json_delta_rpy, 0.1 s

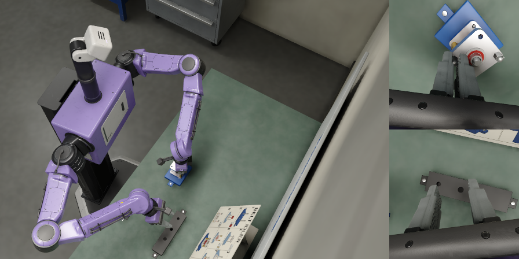R 473 -245 135, 51 14 -85, 26 -97 0, 41. L 425 -10 100, 0 0 -100, -44 90 0, 9. Base. Camera 706 -690 1775, -16 47 -87, 92 38 4

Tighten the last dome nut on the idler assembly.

{"left": {"rotation": {"roll": 0.0, "pitch": 0.0, "yaw": -5.0}, "grip": 0.00}}
